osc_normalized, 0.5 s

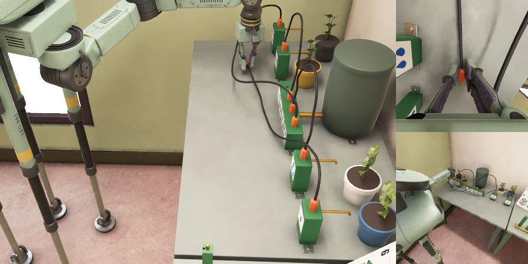R 663 398 42, -1 -1 -100, -88 -48 1, 16. Base. Camera 939 -894 905, -25 70 -67, 95 33 -1

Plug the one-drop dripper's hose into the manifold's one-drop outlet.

[0.163, -0.173, 0.305, -0.429, -0.232, 0.314, 0.99, 0.000, 0.000, 0.000]
